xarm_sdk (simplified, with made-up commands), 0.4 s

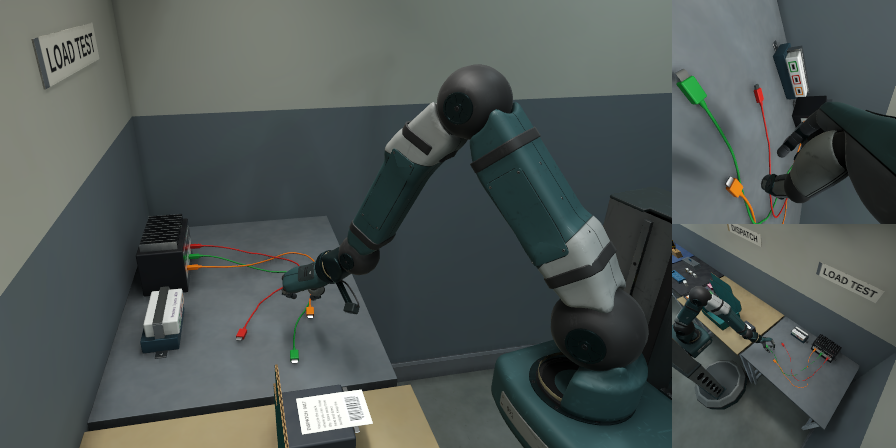R 317 -506 93, -22 -57 -79, 92 -40 3, 16, tips 15 25 124, 15 68 126, 6 44 74. Base. Camera 580 384 705, -32 -84 -43, -93 36 0
arm.set_servo_cartesian([316.8, -505.8, 92.7, 177.5, 37.6, 65.1])
arm.set_gripper_position(140)
arm.move_thumb(15.2, 25.1, 124.5)
arm.move_index(15.1, 68.2, 125.6)
arm.move_middle(6.1, 43.6, 74.4)
base.move(0.0, 0.0, 0.0)

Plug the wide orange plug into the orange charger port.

arm.set_servo_cartesian([303.5, -526.5, 70.1, 179.1, 41.0, 66.9])
arm.set_gripper_position(138)
arm.move_thumb(15.4, 25.4, 124.8)
arm.move_index(14.8, 68.5, 125.7)
arm.move_middle(6.1, 43.7, 73.8)
